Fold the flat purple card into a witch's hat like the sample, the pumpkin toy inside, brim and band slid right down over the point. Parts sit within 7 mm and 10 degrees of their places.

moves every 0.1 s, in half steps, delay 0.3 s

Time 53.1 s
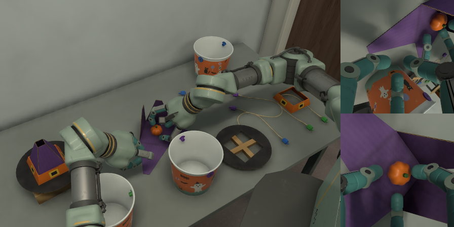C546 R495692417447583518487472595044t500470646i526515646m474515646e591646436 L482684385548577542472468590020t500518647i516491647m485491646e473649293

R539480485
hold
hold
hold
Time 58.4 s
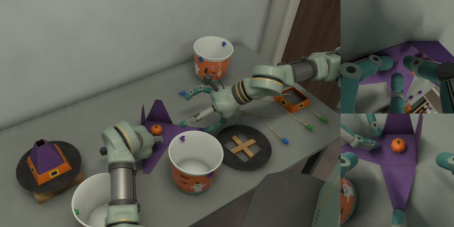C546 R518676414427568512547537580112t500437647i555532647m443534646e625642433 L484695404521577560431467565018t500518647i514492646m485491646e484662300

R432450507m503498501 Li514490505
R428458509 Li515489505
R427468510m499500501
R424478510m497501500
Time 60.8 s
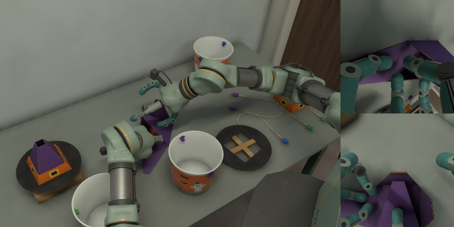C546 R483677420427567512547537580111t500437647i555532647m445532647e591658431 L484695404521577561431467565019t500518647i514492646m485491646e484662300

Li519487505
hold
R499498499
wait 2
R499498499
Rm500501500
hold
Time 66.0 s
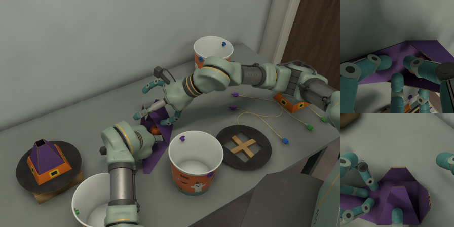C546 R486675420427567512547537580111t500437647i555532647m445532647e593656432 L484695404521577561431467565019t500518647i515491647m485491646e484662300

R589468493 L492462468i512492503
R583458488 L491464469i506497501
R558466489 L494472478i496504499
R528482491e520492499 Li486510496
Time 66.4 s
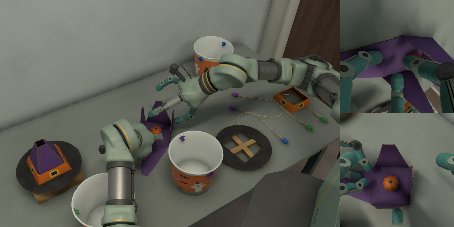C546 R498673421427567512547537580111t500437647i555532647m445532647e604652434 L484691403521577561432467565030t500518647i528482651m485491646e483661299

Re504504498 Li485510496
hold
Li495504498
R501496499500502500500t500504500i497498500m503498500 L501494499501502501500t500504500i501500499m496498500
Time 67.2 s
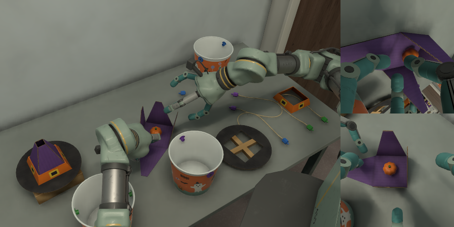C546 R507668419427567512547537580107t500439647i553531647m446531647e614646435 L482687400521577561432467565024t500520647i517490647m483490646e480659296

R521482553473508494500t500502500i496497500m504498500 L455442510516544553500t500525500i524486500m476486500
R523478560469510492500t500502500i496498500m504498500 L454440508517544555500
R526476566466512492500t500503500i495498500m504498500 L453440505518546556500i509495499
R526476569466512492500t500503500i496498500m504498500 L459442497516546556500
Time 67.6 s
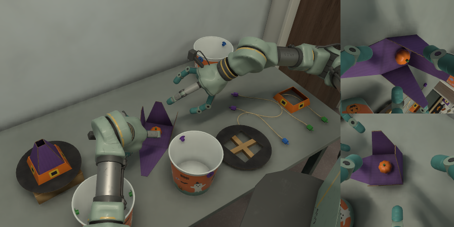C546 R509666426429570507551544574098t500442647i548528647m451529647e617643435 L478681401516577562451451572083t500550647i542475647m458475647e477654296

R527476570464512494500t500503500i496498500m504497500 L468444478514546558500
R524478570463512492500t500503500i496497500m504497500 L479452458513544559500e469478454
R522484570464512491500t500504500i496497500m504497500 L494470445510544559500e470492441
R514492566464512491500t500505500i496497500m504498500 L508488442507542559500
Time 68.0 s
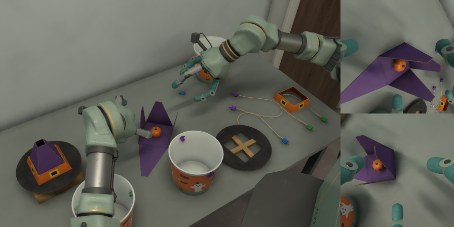C546 R513664435432573499557554562089t500445647i544525647m455527647e621638436 L471673402509575566484436575110t500563647i554468647m445468647e473646295

R503508561464512488500t500505500i496498500m504498500 L524510448506542561500
R493522557466512487500t500505500i495498500m504498500 L537528455504542559500
R483532550466512487500t500505500i495498500m504497500 L547542459503542561500
R477538542467514485500t500505500i496498500m504497500 L550548462503542561500
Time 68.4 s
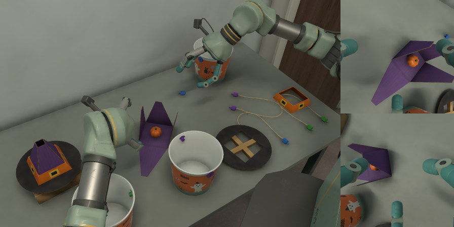C546 R516661448435575487564563544078t500451647i539522647m460523647e620636436 L468667394500572569530434569111t500563647i555468647m445468647e468643287

R471542533467514482500t500505500i496497500m505497500 L549550463503538555500
R469544523468514481500t500505500i496497500m505498500 L543550466503534549500
R466542507470514480500t500505500i496497500m505498500 L529548475502522532500
R464542491470514480500t500505500i495498500m505497500 L517544485500512517500
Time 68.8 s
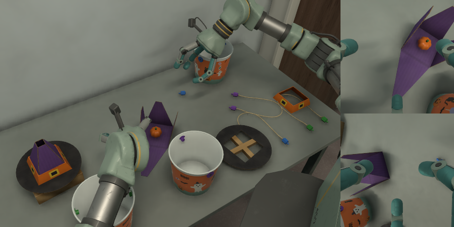C546 R514666456439576477570565529067t500456647i534520647m464521647e611639437 L474673389493570571562447558111t500563647i555468646m445468647e466645279

R462540473471514478500t500505500i495498500m505497500 L507528493
R461540460471514478500t500505500i495498500m505497500 L503514497
R462538450471512478500t500505500i496497500m505497500
R460536446471512478500t500505500i496497500m505497500
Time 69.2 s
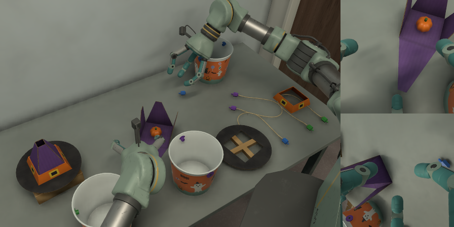C546 R508674457446577466580560509053t500463647i529517647m470517647e598641437 L480682385489567574580462546111t500563647i555468646m445468647e466649274

R462536444471512478500t500505500i496497500m505497500
R462536444474514478500t500505500i495497500m505497500
R466534449477512481500t500505500i495497500m505497500
R472534451481510485500t500505500i495497500m505497500
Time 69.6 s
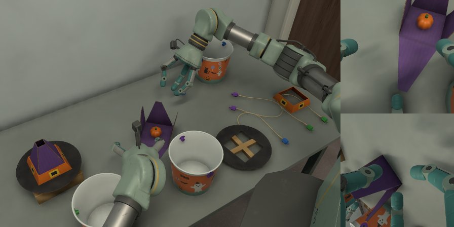C546 R502681450453577457587549494041t500470647i524514647m476514647e588644436 L480684385489567573580463546111t500563647i555468646m445468647e466650274

R476532455484508488500t500505500i495497500m505497500
R480530457487506490500t500505500i495497500m505497500
R486524465490504493500t500505500i495497500m505497500
R492520470t500505500i495497500m505497500
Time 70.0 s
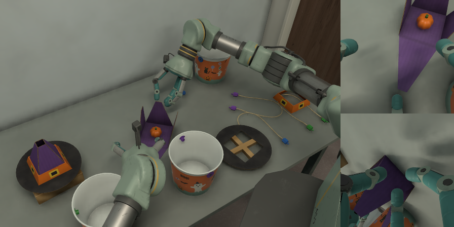C546 R497687443458576450590539483029t500476647i519511647m481511647e581647433 L480684385489567573580462546111t500563647i555468646m445468647e466650274

R497516477t500505500i495497500m505497500
R497514480t500505500i495497500m506497500
Rt500505500i495497499m506497499
Rt500505500i495497499m506497499
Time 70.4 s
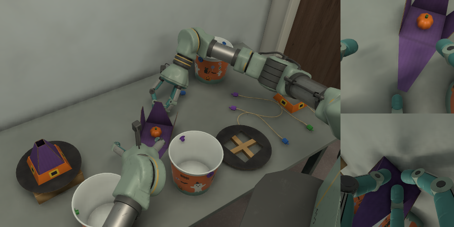C546 R494692436460574446592534478014t500483647i512507647m488507647e578650432 L480684385489567573580462546111t500563647i555468646m445468647e466650274

Rt500505500i495497500m505497500
Rt500505500i496498500m503498500
Rt500505500
Rt500503498i494497497m506497497
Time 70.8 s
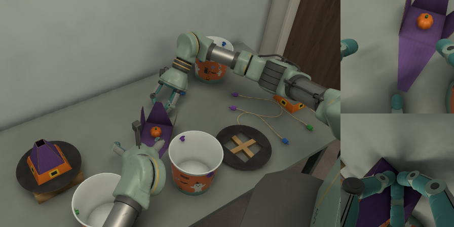C546 R493694435460574446592534478002t500489647i507504647m493504647e578652431 L480683385489567573580462546111t500563647i555468646m445468647e466650274

Rt500505498i492496496m508496496
R501496496
R503496494t500505498m507496496e493506496
Re493506496
hold
R503496497i493496496
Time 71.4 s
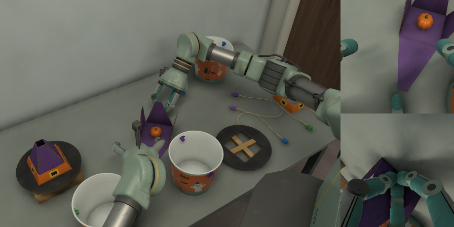C546 R493694435460574446592534478000t500492647i506503648m494503648e578652431 L480684385489567573580462546111t500563647i555468646m445468647e466650274

Rm506496496
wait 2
R498502490i494497496 L501504499
R498508484501498499500 L503512500501500501500
R498510482 L501516501
R500508489 L503514503
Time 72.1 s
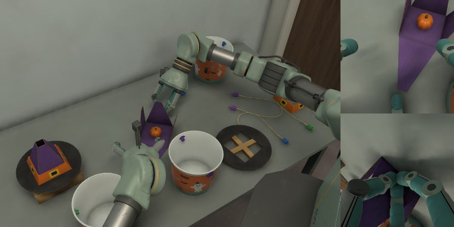C546 R493694435460574446592534478000t500492647i506503648m494503648e578653431 L480683385489567573580462546111t500563647i555468646m445468647e466650274

L503508506
L505502510
L505500510
Rm505496496 L505500510
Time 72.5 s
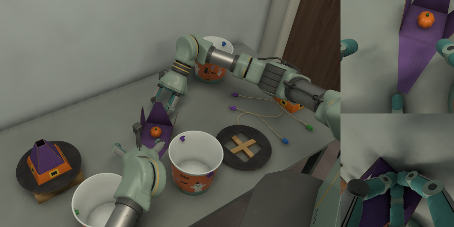C546 R493695433461574446592533479000t500492647i506503647m494503648e578654430 L480686385489567574580463546111t500563647i555468646m445468647e467652274

Rt500504497 L503500506
hold
Rt500504498i495496497
Rt500504498 Lm497500499
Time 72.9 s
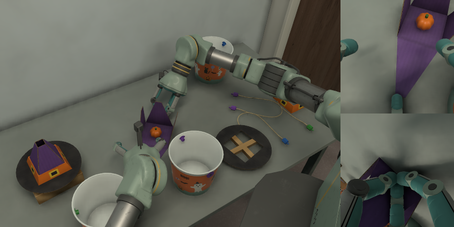C546 R493696433461575446592533479000t500492647i506503647m494503648e578654430 L480686387489567574580463546110t500563647i555468646m446468647e468652276

hold
L501498499
Rt500504498
Lm496499500
L501494501
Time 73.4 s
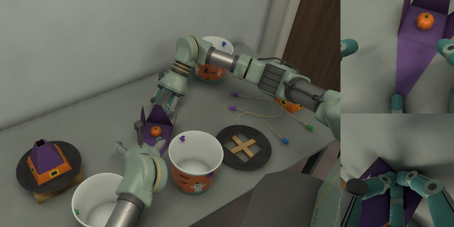C546 R493696433461575446592533479000t500491647i506503647m494503647e578654430 L480686388488567573580463546110t500563647i555468646m446468646e468652277

R503496500 L503486506
L505476510
R503496503 L505466513m498500500
R503498503m505497497 L503456514m501501500
R503496503 L503448517m502501501
R503496503 L506440522
R502496504 L508434530m503501501
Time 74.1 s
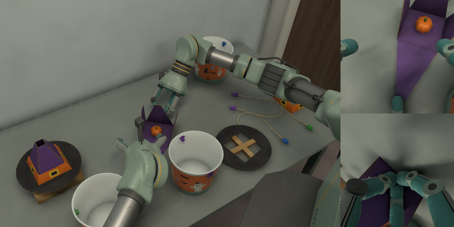C546 R493696433461575446592533479000t500491647i507502647m494503647e578654430 L481684389489567574580463546113t500563647i555468646m442467646e468650279

R502496504i495497497m504497497 L511430541500504500500
R502498504 L514432549500510500500m503502500
R503498503 L517436560500518500500m503503500
R503498503 L520442569501522501500m504504500
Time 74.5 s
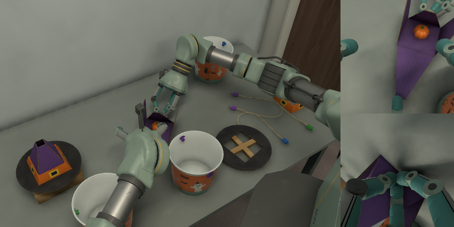C546 R493696434461575446592533479000t500491647i507502647m494503647e578653430 L481675393489567574580463546112t500563647i555468646m443467647e467644283

R503498503 L520452572501524501500m503503501
R503496503i496497497 L522462573503522500500
L520482566501522499500
R501496499t500503498 L517500558501520499500m500501500
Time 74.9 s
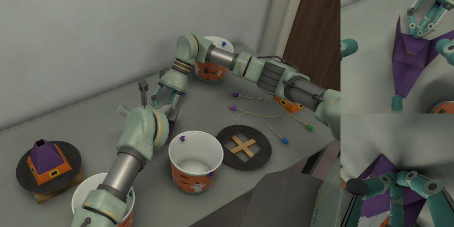C546 R494696436461575446592533479000t500491647i506503647m493503647e577653430 L484665402494567574584463540111t500563647i555468646m445468646e469636292

L514522546500520500500m499500500
L512538539501516501500m497499500
L511544529501514501500m498498499
L509546525501514501500
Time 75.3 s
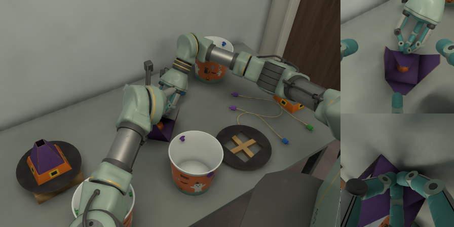C546 R494696436461575446592533479000t500491647i507503647m494503647e577652431 L487661414504567574588463529108t500563647i555468646m448471647e473632302

L511542524500514500500m499499499
L509536525500510500500m499499500
L511526527
L509522528
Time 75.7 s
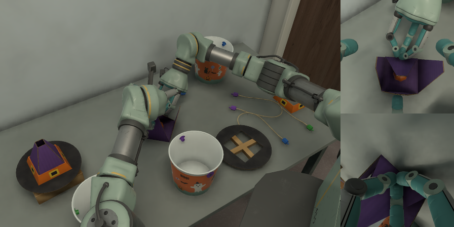C546 R494696436461575446592533479000t500491646i507502647m494503646e577652431 L489668420510567574591463521110t500563647i555468646m446469646e478636307

L508520527500502500500
L508518524
L506516520
L505510513503500500500m501501501
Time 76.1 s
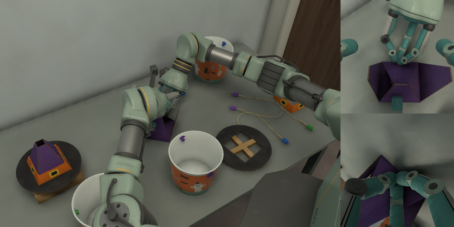C546 R494696436461575446592533479000t500491646i507502647m494503646e577652431 L490673425514567573591463517111t500563647i555468646m444468646e482638311

L502504504
L503500500
Lm503501501
hold
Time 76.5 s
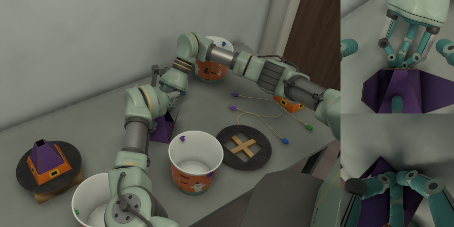C546 R494696437461575446592533479000t500491646i507502647m495502646e577652431 L491677429514568572592463516112t500563647i555468646m443467646e486639315

Rm502497498 Lm504501501
hold
Rm502498498
Ri496498497 Lm505502501
hold
Rt500503498
Lm505502501
Lm506502501
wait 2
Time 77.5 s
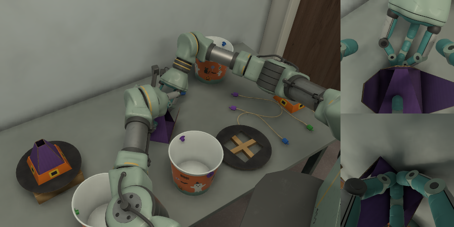C546 R494696437461575446592533479000t500491646i508502646m495502646e577652431 L491677429514568572592464517112t500563647i555468646m444468646e486639316

Lm506502501
L503498500m507502501
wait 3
Ri496497498
Lm505503501
Rm502498499
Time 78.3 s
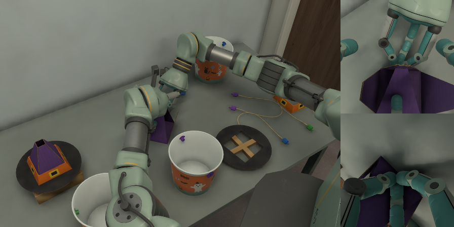C546 R494696437461575446592533479000t500491646i508502646m495502646e577652431 L491677429514568572592464516111t500563647i555468646m446467646e486639316

hold
Rt500503499i496498498
Lm505504501
hold
Lm505504502
Rm501499498
Rt500502498 Lm504504501
Lm504504501
Ri497498498
hold
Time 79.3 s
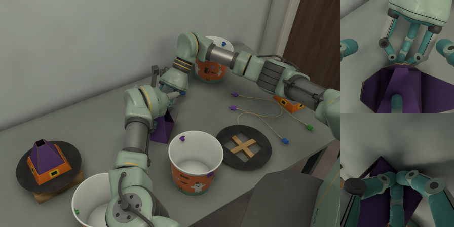C546 R494696437461575446592533479000t500491646i508502646m495502646e577652431 L491677429514568572592464516111t500563647i555468646m446468647e486639316

hold
Rt500503499
Lm504504500
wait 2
Lm503503500
hold
Lm501502500
Lm501501501
Lm500501501
L503494494
L501484482m500501501
L498472468
Rm502498499 L492468451501494499500m499500500e464504457
R503494500i497497498 L487472441500488500500m499499499
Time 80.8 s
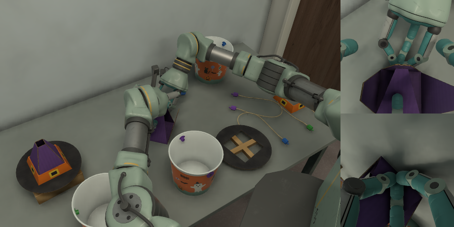C546 R494696437461574446592533479000t500491646i508502646m494503645e577652431 L491677429514567572592464516109t500563647i555468646m447470647e486639316

R509490514 L484486435500478500500m499498499
R514482529t500503499i496497498m503498499 L484494433500472500500
R519470538t500499501i502500501m497501502 L485480420m499499500
R522462535t500501500i501500500m498500501 L488462408501486499500
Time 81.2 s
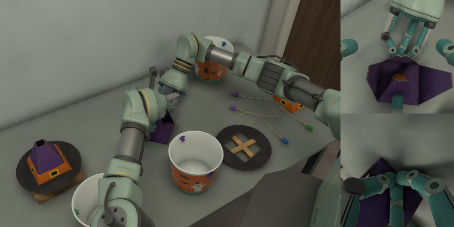C546 R494696436461575446592533479000t500491646i507502646m494503645e577653431 L490673422511567573591463520110t500563647i555468646m446470647e481639309

R518466522t500502500 L492458424
Ri500499500m501499500
Rt500503500i499499500m502499500
Rt500503500
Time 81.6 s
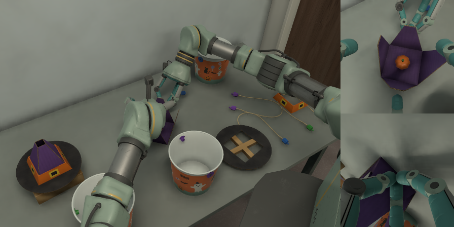C546 R496693442461575446592533479002t500490646i508502647m492503647e577649432 L487671411503567574588463529111t500563647i555468646m445468647e473640298

Rt500500499i501499499m500500499
Rt500503498i497497497m504497497
R510486501 L500482486
R524470512i497497498 L501460467
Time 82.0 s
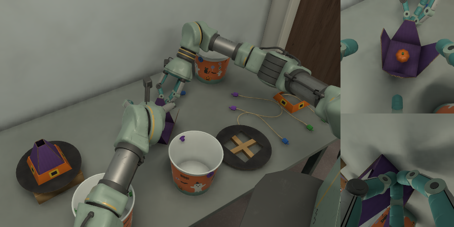C546 R497690444461575446592533479001t500491647i508503647m493503647e577647433 L487668406503567574588463530111t500563647i555468646m445468647e470638294

R538444506 L499432460
R549416480t500502500i501499501m500499501 L502410469
R551402458t500504500i500498501m501499501 L502416483
R548406449i499498500m501498500 L504442493
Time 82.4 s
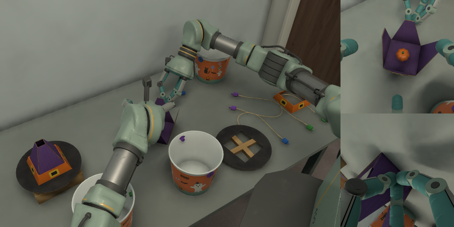C546 R499688445461575446592533479000t500491646i508502646m494503646e578646433 L486665404503567574588463530111t500563647i555468646m445468647e469637293

R536426457t500504498i497497497m504497497e540492507
R520456473t500505497i496496496m505496496
Ri496496497
hold
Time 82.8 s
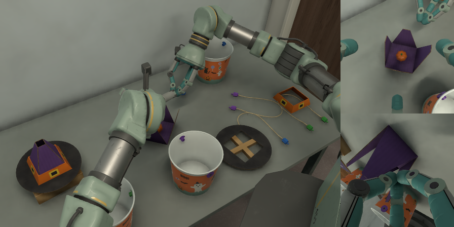C546 R507674440461575447592534479001t500492648i509502647m493503647e589643436 L487653401503567574588463530111t500563647i555468646m445468647e467629290

Rt500504498i497497498
hold
hold
Rm504497498
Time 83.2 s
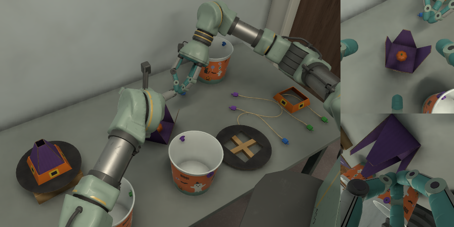C546 R508670438461575446592533479000t500492647i508502646m494503646e592642437 L486653401503567574588463530111t500563647i555468646m445468647e467628291

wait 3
B500500497
B501500487
B502500472
B502499456
L501498499 B503499444
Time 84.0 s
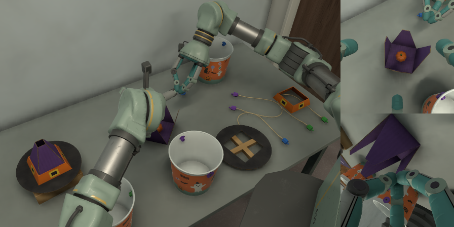C546 R509670438461575446592533479000t500492647i508502646m494503647e592642437 L487653401503567574588463530111t500563647i555468646m445468647e467628291

B503499434
Rt500503498 B504499428
B504498424
B504498423
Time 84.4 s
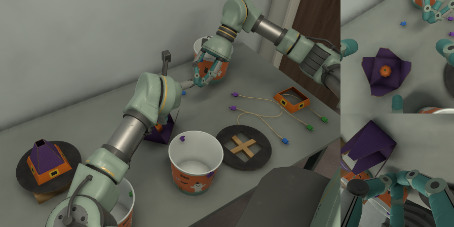C546 R524670446455575451589533469000t500492647i508502646m494503647e608642435 L498653412511567574591463520111t500563647i555468646m445468647e466628305

B504499426
Rm503497498 B504499432
B503499442
B502499454
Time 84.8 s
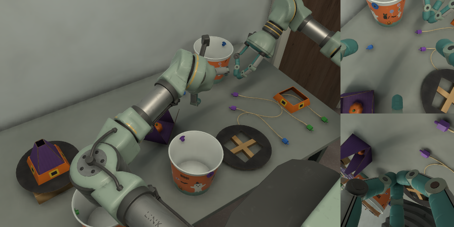C546 R561670457445575463579533448000t500492647i508502646m494503647e636642428 L527653431529567569593463498111t500563647i555468646m445468647e470628331

B502499468
B501500482
hold
hold
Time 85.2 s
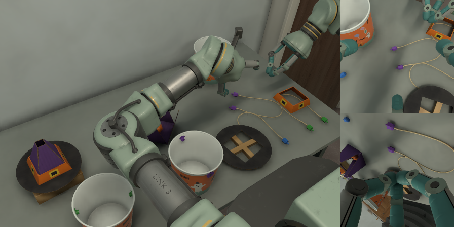C546 R586670460439574472570533437000t500492647i508502646m494503647e657642418 L548653438539567563591463483111t500563647i555468646m445468647e476628351

Rm503498498
hold
hold
R477502489499498501500t500503498m502498498 L502492480489492497500t500505500i504498500m496498500
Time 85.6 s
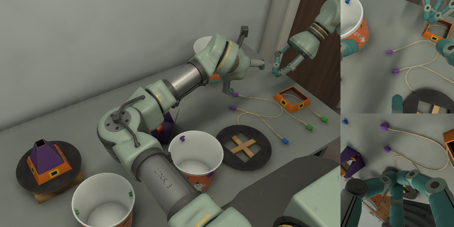C546 R588670459439575473569533435000t500492647i508502646m494503647e660642416 L551653439540567563591463481111t500563647i555468646m445468647e478628354

R451506479497498506500t500493500i506503500m493504500 L505490460476484496500t500510500i512494500m489493500
R417512465495496509500t500480501i521511502m478512502 L510496440460472495500t500517500i515492500m485491500
R398518459495496511500t500472500i528515501m470517501 L512512429452462496500t500514500i511493500
R384520454495494511500t500477500i524514500m476514500 L514528425446456496500t500508499
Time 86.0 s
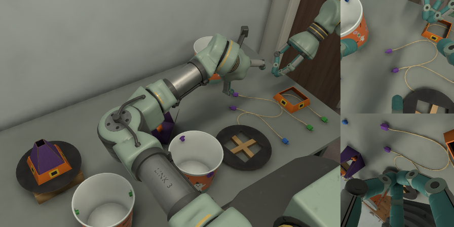C546 R587671459439574473569533436000t500491647i508502646m493503646e660643416 L551652438539568562591462484116t500566647i557467647m443467647e478628354

R380522452493494513500t500485499i513509499 L514542425445454497500t500503499i501499500
R377520452493494513500m495503499 L512552426445450500500t500500499
R379522454493494513500i501502500e414552501 L514556427446448504500
R379520454495494514500i500501500 L512558429449446507500
